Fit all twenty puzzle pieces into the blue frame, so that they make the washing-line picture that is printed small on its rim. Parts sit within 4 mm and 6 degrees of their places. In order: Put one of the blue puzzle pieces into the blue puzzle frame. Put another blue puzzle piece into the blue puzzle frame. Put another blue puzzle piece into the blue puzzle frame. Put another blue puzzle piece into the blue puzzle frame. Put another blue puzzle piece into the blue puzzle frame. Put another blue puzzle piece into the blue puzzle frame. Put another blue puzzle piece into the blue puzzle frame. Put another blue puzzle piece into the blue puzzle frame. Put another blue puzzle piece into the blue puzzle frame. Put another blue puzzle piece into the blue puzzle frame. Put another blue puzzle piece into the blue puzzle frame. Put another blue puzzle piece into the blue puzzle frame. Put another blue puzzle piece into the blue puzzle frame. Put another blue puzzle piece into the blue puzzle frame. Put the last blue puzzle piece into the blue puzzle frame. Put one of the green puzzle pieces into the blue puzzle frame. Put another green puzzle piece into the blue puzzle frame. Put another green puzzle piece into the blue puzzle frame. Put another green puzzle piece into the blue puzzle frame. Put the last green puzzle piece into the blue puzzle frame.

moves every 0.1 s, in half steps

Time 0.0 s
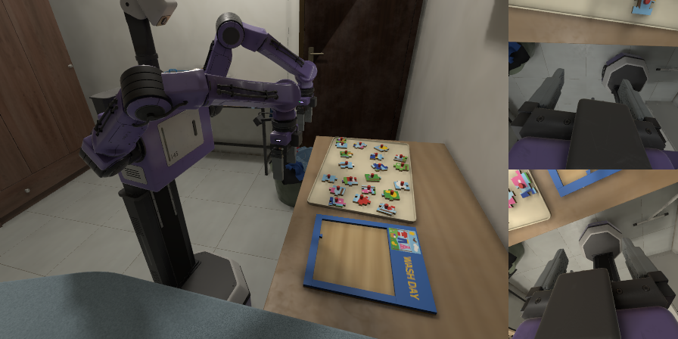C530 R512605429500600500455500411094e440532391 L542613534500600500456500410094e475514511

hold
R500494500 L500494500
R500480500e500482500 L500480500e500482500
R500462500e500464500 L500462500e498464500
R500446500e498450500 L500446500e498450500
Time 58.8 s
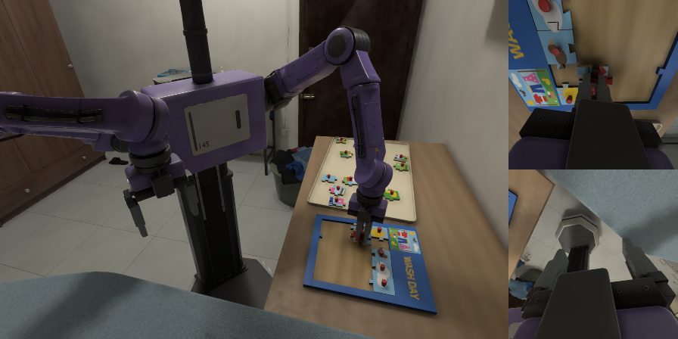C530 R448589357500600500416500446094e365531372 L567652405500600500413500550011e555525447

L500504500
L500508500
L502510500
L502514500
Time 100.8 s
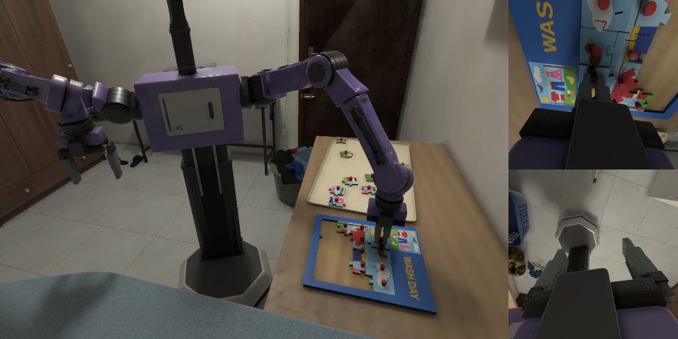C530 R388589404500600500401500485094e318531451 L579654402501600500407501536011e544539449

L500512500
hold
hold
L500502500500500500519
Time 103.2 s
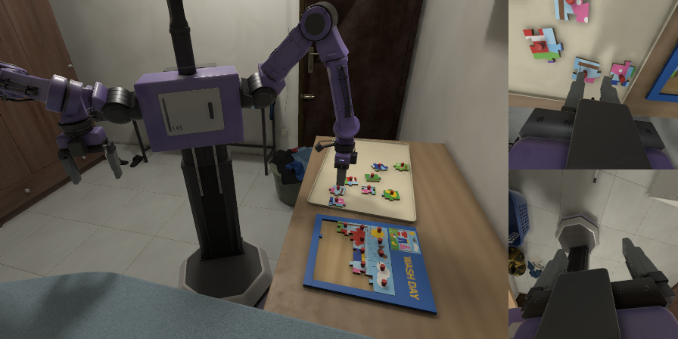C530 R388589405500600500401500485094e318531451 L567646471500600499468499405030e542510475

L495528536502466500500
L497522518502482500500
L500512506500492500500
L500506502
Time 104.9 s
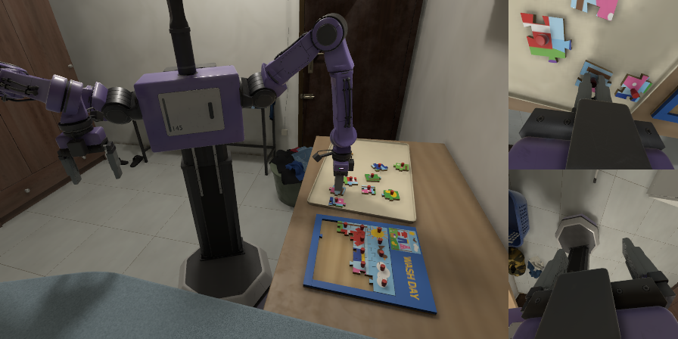C530 R388589404500600500401500485094e318531451 L567655474500600500479500402011e550518476

L500502500
hold
hold
L500486498500502500500
L498468492500506500500
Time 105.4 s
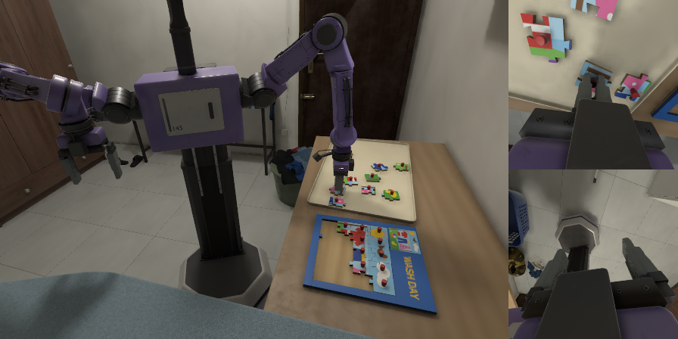C530 R388589404500600500401500485094e318531451 L567654473500600500479500402011e550518476

L497450472500516500500
L492440448500526500500
L489448408500538500500
L486462378502546500500
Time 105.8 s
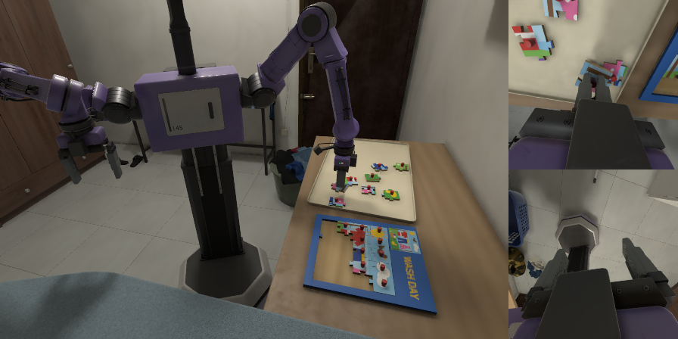C530 R388589405500600500401500485094e318531451 L565644462501600500462500408011e540510471

L484482355502552500500e436508420
L482492347500554502500e446520424
L481498345498554502500e458528433
L480500347498554500500
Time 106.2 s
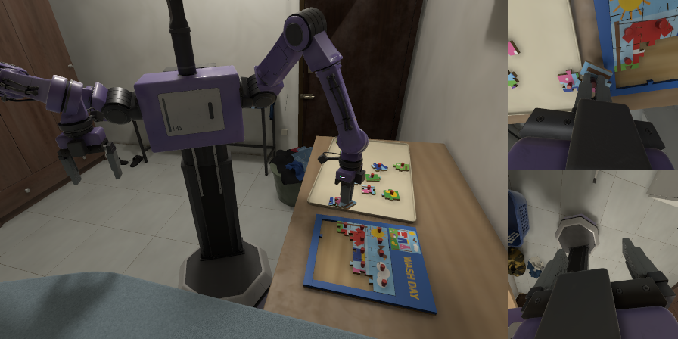C530 R388589404500600500401500485094e318531451 L563643434500600501433501426011e529513457

L482500347498554500500
L482500347498554500500
L485500345498554500500
L485500345498554500500
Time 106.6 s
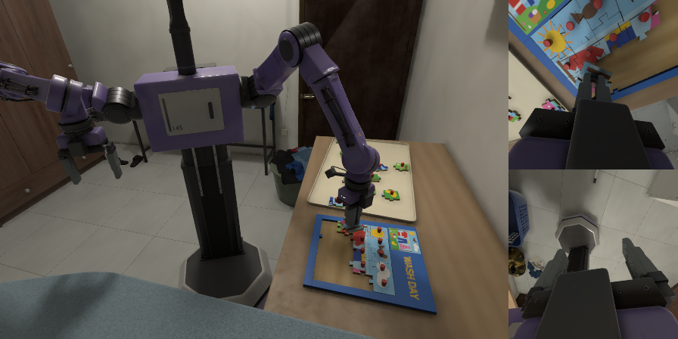C530 R388589404500600500401500485094e318531451 L560643407501600501412501453011e524521447

L484500347498554500500
L484502349498552500500
L486512364498552500500
L487522382498548500500
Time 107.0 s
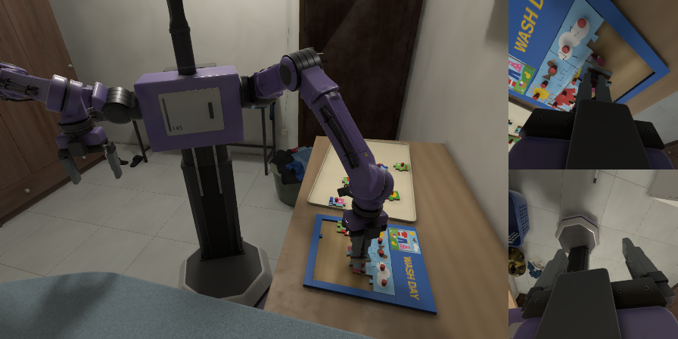C530 R388589404500600500401500485094e318531451 L557644380500600501401500484011e524535438

L493534414498540500500
L498538442498532500500
L503536470498520500500
L504526486498512500500
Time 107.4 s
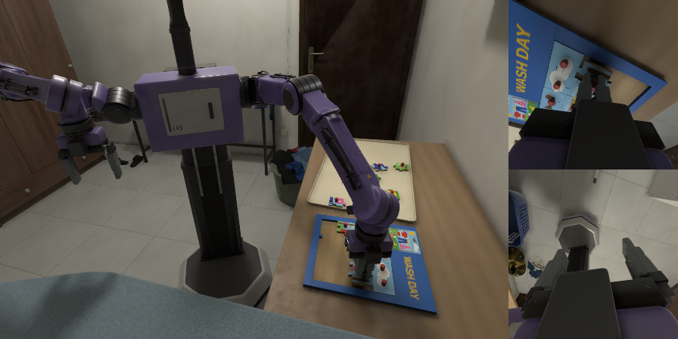C530 R388589404500600500401500485094e318531451 L556651370500600501400500503011e525550434

L504514496
hold
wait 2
L502500500
L502502500
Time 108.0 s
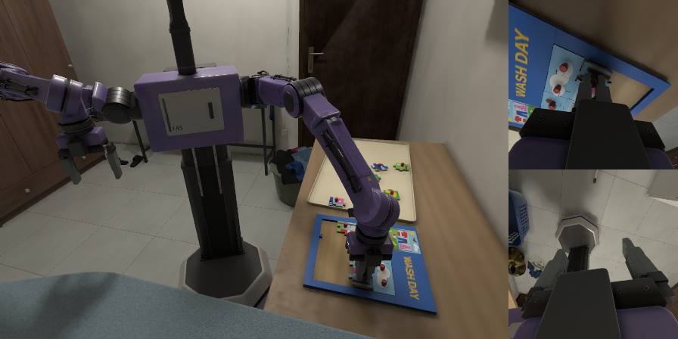C530 R388589404500600500401500485094e318531451 L556652370500600500400500504011e526552434

L502504500
L500504500
L500506500
L500508500
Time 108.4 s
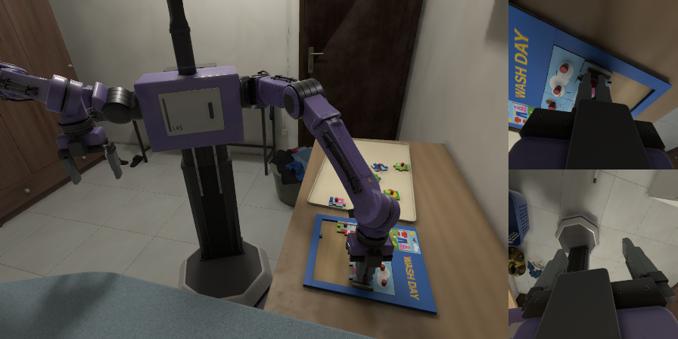C530 R388589404500600500401500485094e318531451 L556653370500600500400500504011e526553434

L500512500
L500514500
L500512500
hold
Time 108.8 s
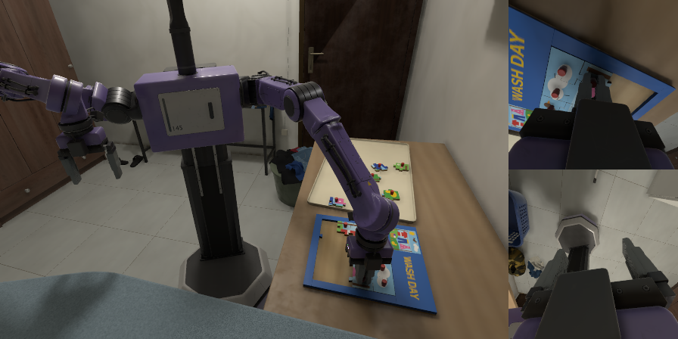C530 R388589404500600500401500485094e318531451 L556655370500600500400500504011e526555433

hold
L500502500500500500519
hold
hold
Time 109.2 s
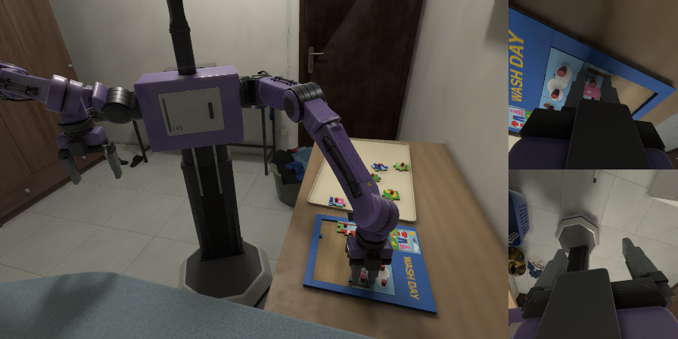C530 R388589404500600500401500485094e318531451 L556655370500600500400500504030e526555433

hold
L500496500
L500484502500498498500
L502468508500496498500
L507450528500490500500
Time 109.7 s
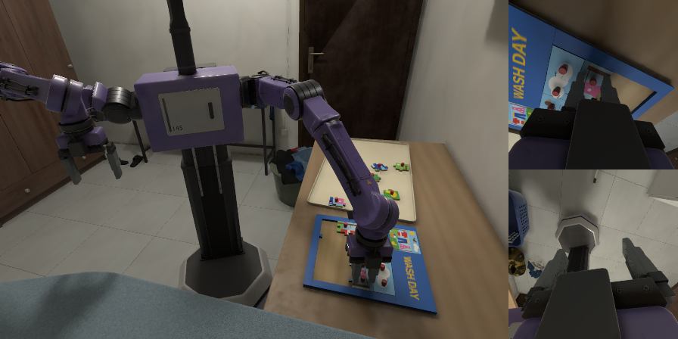C530 R388589404500600500401500485094e318531451 L557653370501600500400501503030e525553434

L512440554500484500500
L521446593500478500500e503392534
L530462627500472500500e507392546
L536480649500468500500e514404552
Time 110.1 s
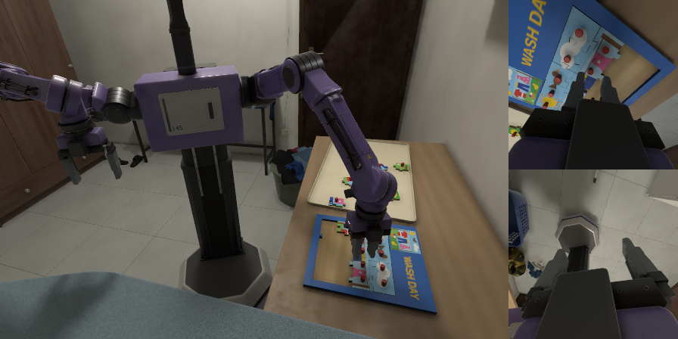C530 R388589404500600500401500485094e318531451 L560644384501600499400501491030e526534439

L537492655502466502500e522422555
L537498655502468502500
L535502655502468502500
L535502655502468500500
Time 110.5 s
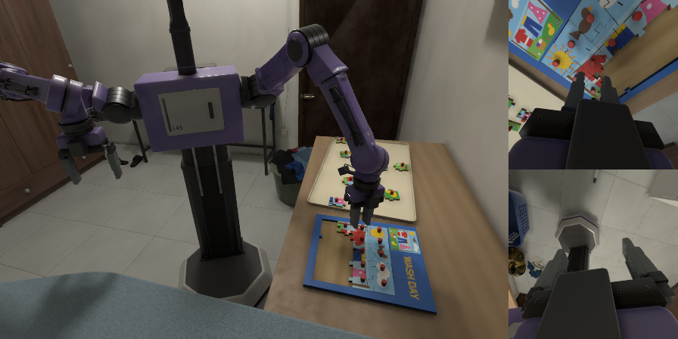C530 R388589404500600500401500485094e318531451 L566643412500600499404500471030e531521450

L535502655502466500500
L535500655502468500500
L537500655502468500500
L537500655502468500500
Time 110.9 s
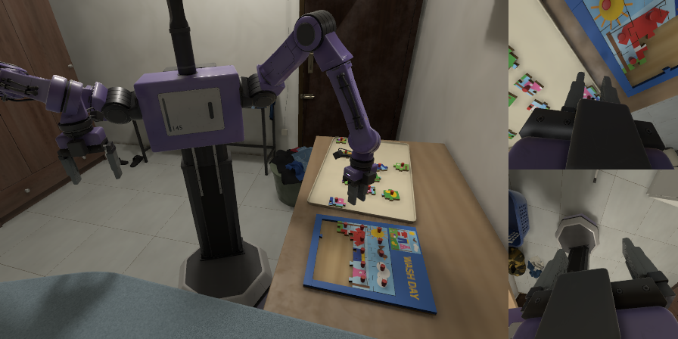C530 R388589404500600500401500485094e318531451 L572643440500600499412500452030e537514463

L537502655502466500500
L535502655500466500500
L536502653500468500500
L532508641502470500500
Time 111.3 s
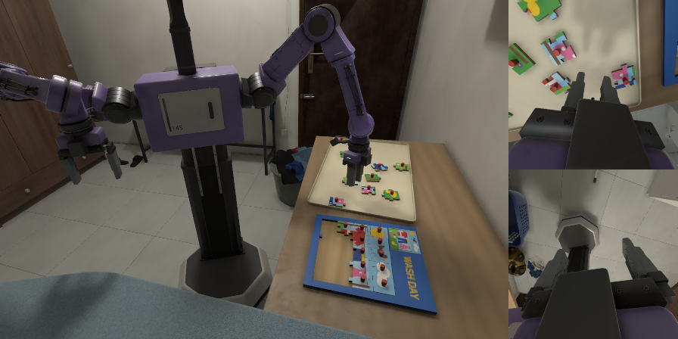C530 R388589404500600500401500485094e318531451 L578643468500600499424499435030e545511479

L528514623502470500500
L523522595502474500500
L518528569502480498500
L511528540502488498500
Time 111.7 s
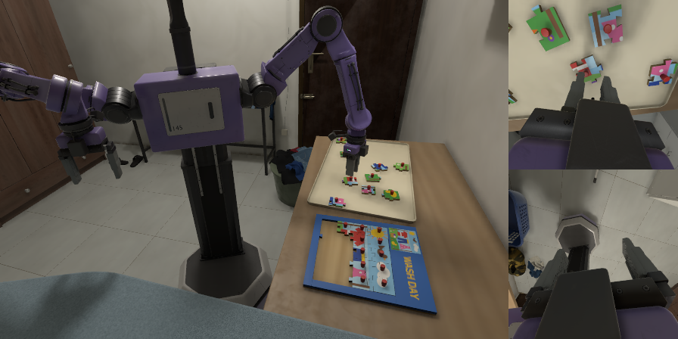C530 R388589404500600500401500485094e318531451 L582646487500600499436499423030e551513489

L505524520
L502514506502498500500
hold
hold
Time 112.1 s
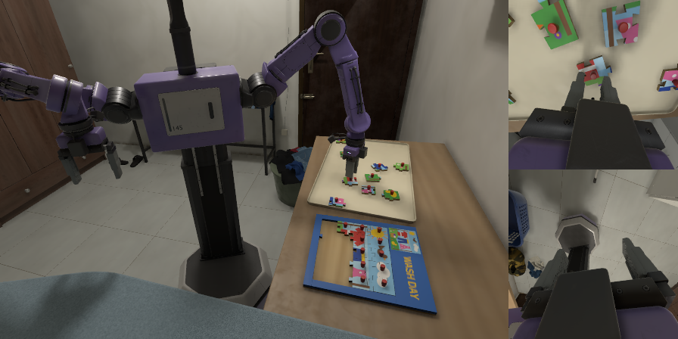C530 R388589404500600500401500485094e318531451 L583650489500600500438500421030e553516490

hold
hold
L502512498
L502524496
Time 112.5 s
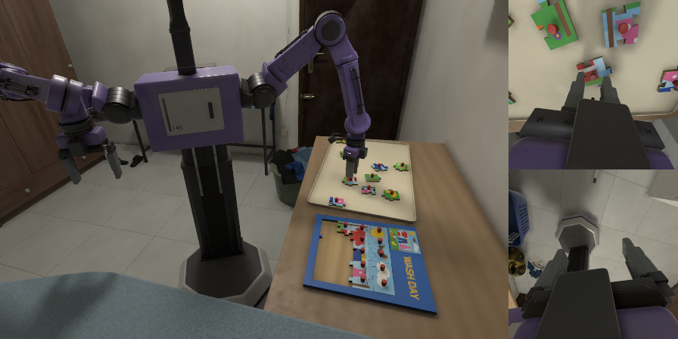C530 R388589404500600500401500485094e318531451 L583651489500600500438501421030e553516489

L502532498
L500530498
L500518500
hold
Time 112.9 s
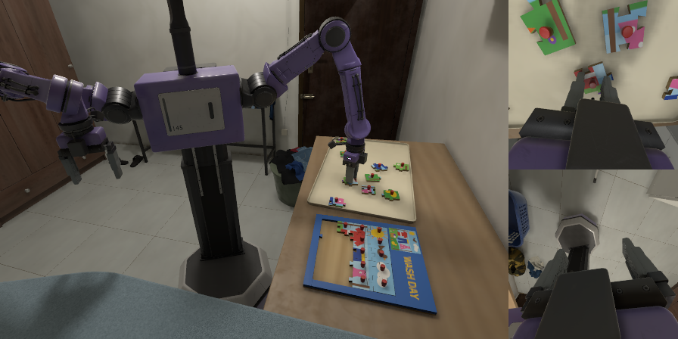C530 R388589404500600500401500485094e318531451 L583655489500600500438500421030e557521489

hold
L500500500498500500470
L500500500
hold
